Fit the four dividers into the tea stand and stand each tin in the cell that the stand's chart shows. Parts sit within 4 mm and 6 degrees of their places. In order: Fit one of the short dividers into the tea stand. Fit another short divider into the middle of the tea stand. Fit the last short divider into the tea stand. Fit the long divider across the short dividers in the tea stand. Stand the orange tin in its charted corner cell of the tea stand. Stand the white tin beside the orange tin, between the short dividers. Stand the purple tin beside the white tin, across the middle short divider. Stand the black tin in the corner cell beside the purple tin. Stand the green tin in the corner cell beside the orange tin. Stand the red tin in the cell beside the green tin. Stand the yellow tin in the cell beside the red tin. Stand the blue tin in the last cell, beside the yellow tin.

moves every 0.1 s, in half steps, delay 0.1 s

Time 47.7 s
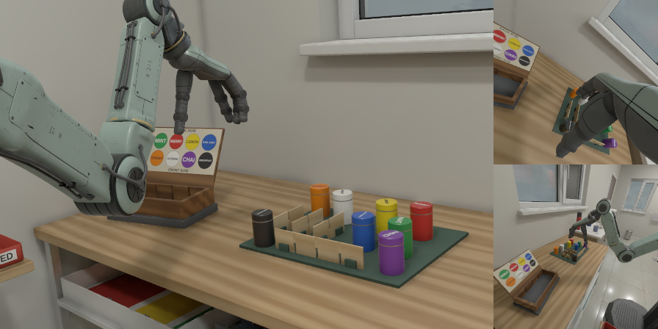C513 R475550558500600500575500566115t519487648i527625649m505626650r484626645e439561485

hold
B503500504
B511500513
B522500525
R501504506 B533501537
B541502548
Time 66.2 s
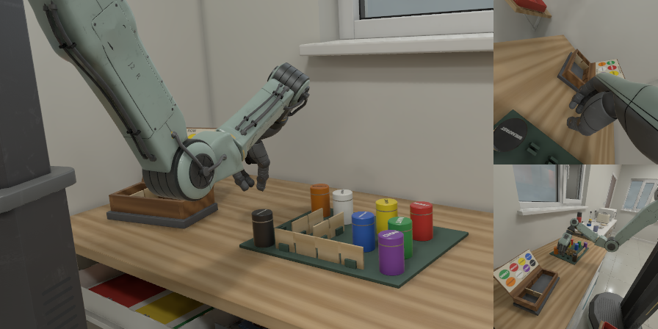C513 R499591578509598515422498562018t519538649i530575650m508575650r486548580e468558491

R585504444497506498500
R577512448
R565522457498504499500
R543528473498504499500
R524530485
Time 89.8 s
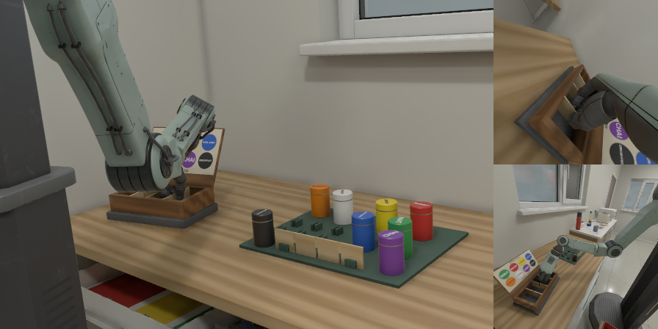C513 R446604615515592535410498543000t520546649i531566650m508564650r486552567e448557503

R500500500t500500499i500501500m500501500
R500494500t500499500i500501500m500501500
R500478500t500496500i500505500m500506500r500500501
R503460500500502500500t500498500i500502500m500504499r500498503
R510446490498514503500t500496500i500504500m500506500r500498505
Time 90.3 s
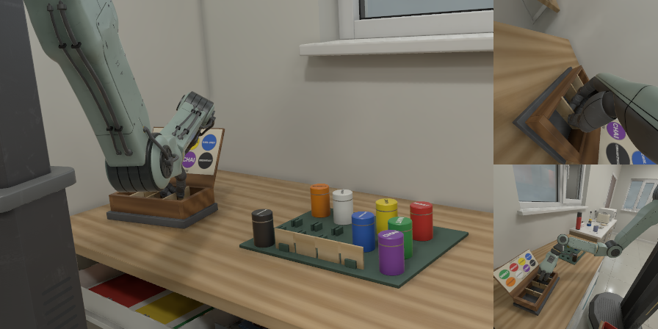C513 R446601615515592535410498543007t519543649i531570650m508568650r486552568e448557503

R520442477497526508500t500495500i500505500m500505500r500497507
R535458461498534509500i500504500r500498507
R547480448498536509500r500499506
R552494441497536508500r500500505
R555500441497536508500
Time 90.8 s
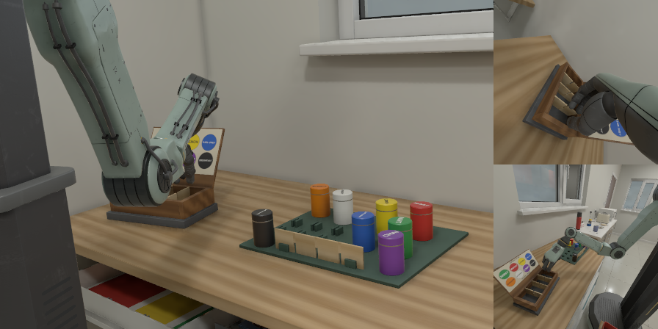C513 R455590605518594529425494566017t519538649i531574650m508574650r486548577e449561494

R555502441497536508500
R553502440497536508500
R552500441498536509500
R554500443498536509500
R555502441497536508500
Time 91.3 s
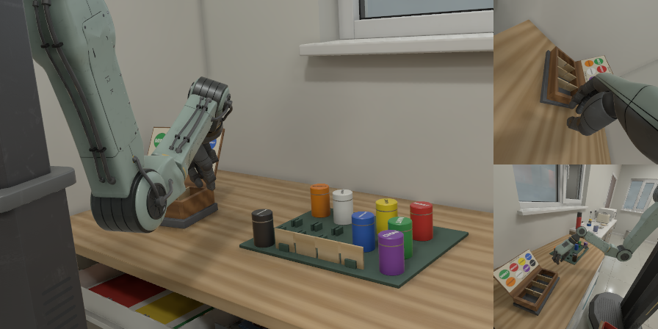C513 R468590590518596522450490586017t519538649i531574650m508574650r486549579e448566479

R555502441497536508500
R554500443497536508500
R554500443497536508500
R555500441497536508500
R555500441497536508500
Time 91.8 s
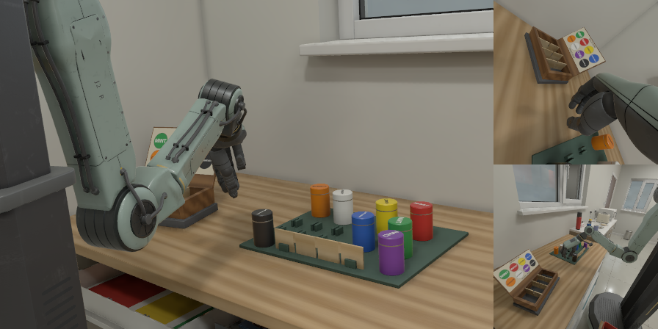C513 R485590571515598513486489598017t519538649i531574650m508574650r486549580e445569467

R555500441495536506500
R555502441495536506500
R555502441497536508500
R555500441497536508500
R556498442497536508500
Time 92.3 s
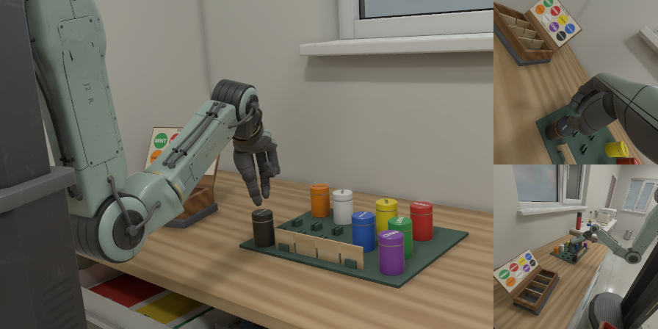C513 R500591554510599506522492597017t519538649i531574650m508574650r486549580e442569460

R556500442497536508500
R555504441497536508500
R555506441497536508500
R550514447497534508500
R544522455495530506500
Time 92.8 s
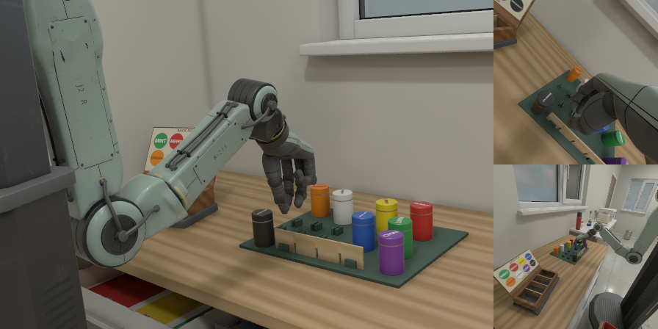C513 R515591538503600502554496584017t519538649i531574650m508574650r486549580e441570457

R530528470496522505500
R518528483498516503500
R506524492497508500500
R501518498
hold
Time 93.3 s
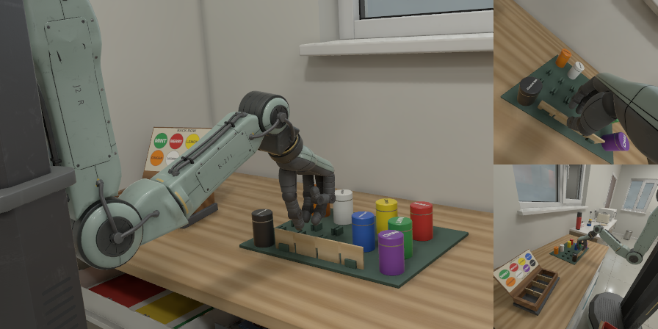C513 R520598532500600500567500574017t519538649i531574650m508574650r486549580e441570456

hold
R500500500
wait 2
R500514500
R500528500t500502500i500499500m501497499
R500532500t500505500i500495500m501494499
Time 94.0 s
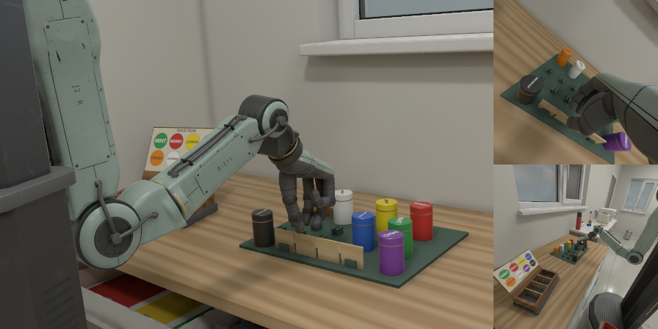C513 R520600532500600500567500575017t519538649i531574650m508574650r486549580e440570456

R500530500t500505500
R500522500t500505500i500495500m500495500
R500514500t500504500i500495500m500496500
R500506500t500504500i500495500m500496500
Rt500505500i500495500m500495500
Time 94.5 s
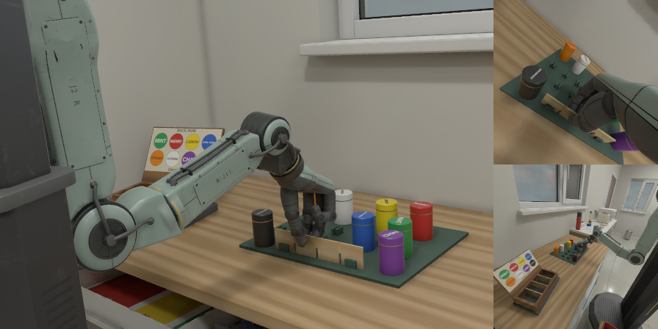C513 R520607532500600500567500575005t519544649i531568650m508567650r486549580e438570454

Rt500501500i499499500m499500500
Rt501508497i499497498m499497498r500500499
Rt502516494i498494497m499494496r500500496
R500492500t502520492i498491496m499491495
R500478500r500500496
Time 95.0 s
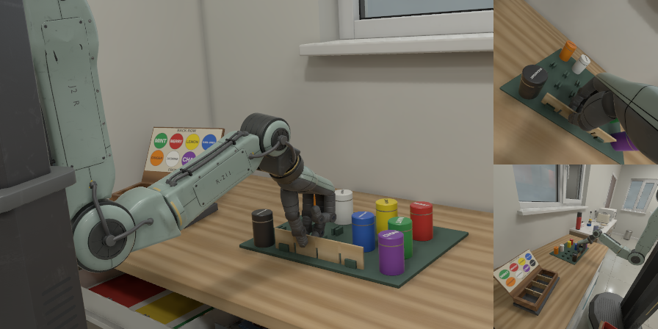C513 R520607532500600500567500575000t520547648i531565650m508565649r486549578e438570454

R500458500i498490497r500500497
R500444500500502500500m500491496r500500497
R500448500r500501497
R500460500
R500478500i498491496r500501497
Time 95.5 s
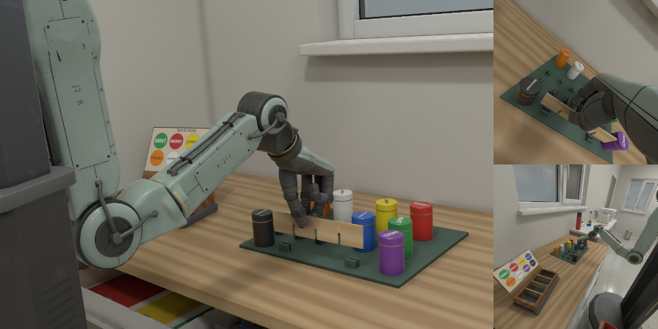C513 R520596532500600500567500574000t519547648i531565650m508565649r486549573e441570456

hold
Rr500501497
hold
R499496502
R498478503500498500500r500501499
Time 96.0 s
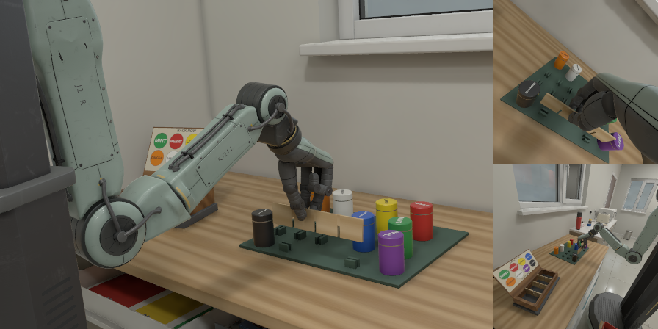C513 R520594532500600500567500574000t519547648i531565650m509565649r486551569e442570457

R491458508
R470450530501498498500
R447454553501496498500
R432468569500494500500
R426486577502496501500
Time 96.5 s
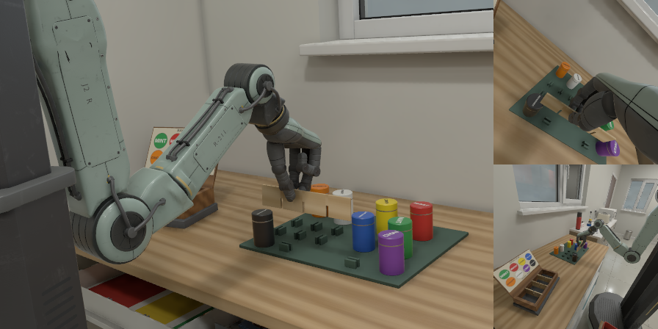C513 R514584538501600500566499575000t519547648i531565650m509565649r486552568e444569460

R424498578502496501500
R424500578503496500500
R422500579503496500500
R422500579503494500500
R424500578
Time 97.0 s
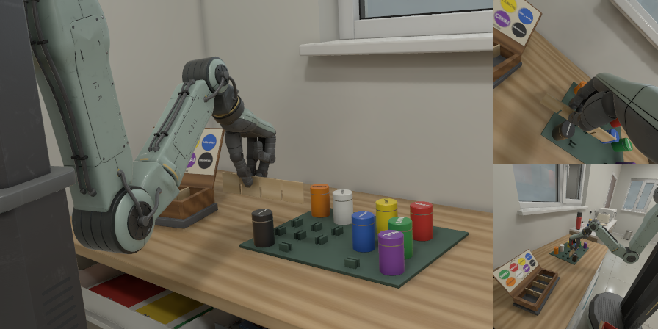C513 R493582560502600501563498578000t519547648i531565650m509565649r486552568e444569466

R424500578502496501500
R422498579503494500500
R422498579503494500500
R424498578
R424498578503496500500
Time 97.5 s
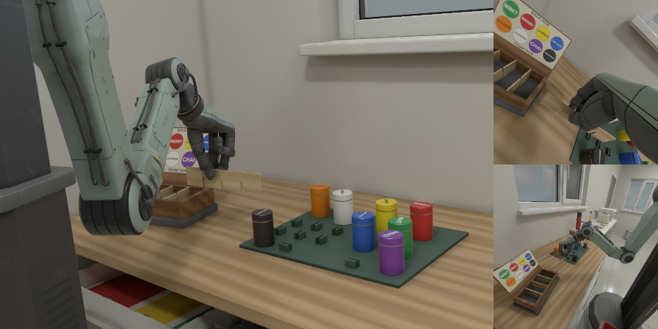C513 R472582582503600502559496581000t519547648i531565650m509565649r486552568e442566479

R424500578503494500500
R424500578503494500500
R424498580
R425498579503496500500
R424498578503494500500
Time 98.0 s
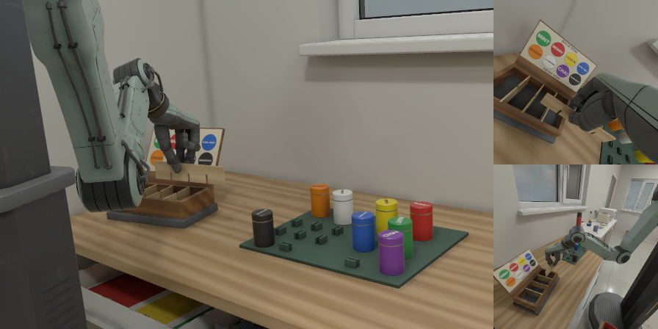C513 R450582604503600503556495583000t519547648i531565650m509565649r486552568e437561496

R425500576503494500500
R432506569
R445516556503496500500
R466526535
R488532513
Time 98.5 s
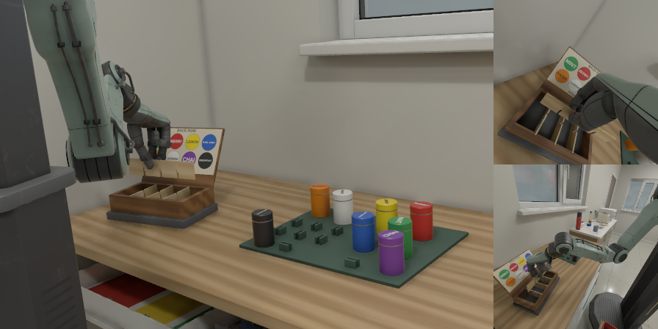C513 R431583624504600505552494585000t519547648i531565650m509565649r486552568e429551511

R500528503
R503518500
R503508500502500501500
hold
hold
